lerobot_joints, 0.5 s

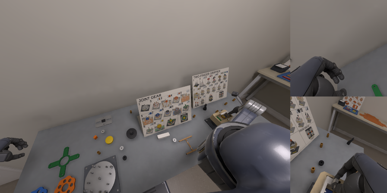R joints 74 35 0 74 2 -69 22, 270 -743 147, 28 -1 -96, -1 -100 1, 0, tips 15 37 125, 16 57 126, 7 44 65, -10 42 57, -22 41 52. L joints 77 27 -31 115 37 -92 -16, 411 440 253, 17 3 -98, -97 -17 -17, 18, tips 15 -30 124, 24 -64 125, 6 -63 126, -10 -40 66, -21 -39 59. Torso joints 663. Base. Head -20 46. Camera 108 -29 725, 65 -24 -72, -34 -94 0
{"right_j1.pos": 73.9, "right_j2.pos": 34.9, "right_j3.pos": 0.4, "right_j4.pos": 74.0, "right_j5.pos": 2.3, "right_j6.pos": -68.5, "right_j7.pos": 21.8, "right_grip.pos": 0, "right_thumb_x.pos": 15.0, "right_thumb_y.pos": 36.7, "right_thumb_z.pos": 124.8, "right_index_x.pos": 15.8, "right_index_y.pos": 57.1, "right_index_z.pos": 125.9, "right_middle_x.pos": 6.5, "right_middle_y.pos": 44.3, "right_middle_z.pos": 65.0, "right_ring_x.pos": -10.4, "right_ring_y.pos": 41.9, "right_ring_z.pos": 57.3, "right_little_x.pos": -21.8, "right_little_y.pos": 41.2, "right_little_z.pos": 52.1, "left_j1.pos": 76.6, "left_j2.pos": 26.6, "left_j3.pos": -31.0, "left_j4.pos": 115.0, "left_j5.pos": 36.8, "left_j6.pos": -91.9, "left_j7.pos": -16.1, "left_grip.pos": 19, "left_thumb_x.pos": 14.9, "left_thumb_y.pos": -30.0, "left_thumb_z.pos": 124.4, "left_index_x.pos": 24.1, "left_index_y.pos": -63.5, "left_index_z.pos": 125.3, "left_middle_x.pos": 5.9, "left_middle_y.pos": -63.2, "left_middle_z.pos": 125.6, "left_ring_x.pos": -10.1, "left_ring_y.pos": -40.3, "left_ring_z.pos": 65.8, "left_little_x.pos": -21.5, "left_little_y.pos": -38.9, "left_little_z.pos": 59.4, "t1.pos": 662.7, "forward.pos": 0.0, "left.pos": 0.0, "turn_left.pos": 0.0, "pan.pos": -20.0, "tilt.pos": 45.8}

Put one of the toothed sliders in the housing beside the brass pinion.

{"right_j1.pos": 73.8, "right_j2.pos": 34.1, "right_j3.pos": 0.9, "right_j4.pos": 73.9, "right_j5.pos": 2.5, "right_j6.pos": -67.5, "right_j7.pos": 22.8, "right_grip.pos": 0, "right_thumb_x.pos": 16.0, "right_thumb_y.pos": 45.0, "right_thumb_z.pos": 122.4, "right_index_x.pos": 16.9, "right_index_y.pos": 49.1, "right_index_z.pos": 123.4, "right_middle_x.pos": 6.4, "right_middle_y.pos": 44.2, "right_middle_z.pos": 64.8, "right_ring_x.pos": -10.6, "right_ring_y.pos": 42.1, "right_ring_z.pos": 57.1, "right_little_x.pos": -21.4, "right_little_y.pos": 41.2, "right_little_z.pos": 52.0, "left_j1.pos": 76.6, "left_j2.pos": 26.6, "left_j3.pos": -31.0, "left_j4.pos": 115.0, "left_j5.pos": 36.8, "left_j6.pos": -91.9, "left_j7.pos": -16.1, "left_grip.pos": 19, "left_thumb_x.pos": 15.1, "left_thumb_y.pos": -30.1, "left_thumb_z.pos": 124.4, "left_index_x.pos": 24.1, "left_index_y.pos": -63.6, "left_index_z.pos": 125.3, "left_middle_x.pos": 5.9, "left_middle_y.pos": -63.2, "left_middle_z.pos": 125.6, "left_ring_x.pos": -10.2, "left_ring_y.pos": -39.6, "left_ring_z.pos": 65.0, "left_little_x.pos": -20.9, "left_little_y.pos": -38.2, "left_little_z.pos": 58.7, "t1.pos": 662.8, "forward.pos": -0.1, "left.pos": -0.2, "turn_left.pos": 0.0, "pan.pos": -20.0, "tilt.pos": 45.8}
